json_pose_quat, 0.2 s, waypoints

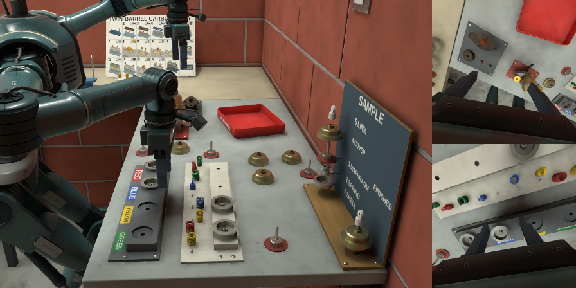R 316 -379 65, 0 1 -100, -30 -95 -1, 63. L 466 120 205, 0 0 -100, 0 -100 0, 110. Base. Camera 186 -1189 504, 27 87 -41, 96 -29 0
{"right": {"position": [0.316, -0.379, 0.065], "rotation": [0.004, -0.988, 0.152, -0.002], "gripper": 0.063}, "left": {"position": [0.466, 0.120, 0.205], "rotation": [0.000, 1.000, 0.001, 0.000], "gripper": 0.110}, "base": [0.000, 0.000, 0.000]}

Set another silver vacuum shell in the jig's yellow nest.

{"right": {"position": [0.353, -0.414, 0.066], "rotation": [0.004, -0.985, 0.173, -0.001]}, "left": {"position": [0.465, 0.120, 0.205]}}
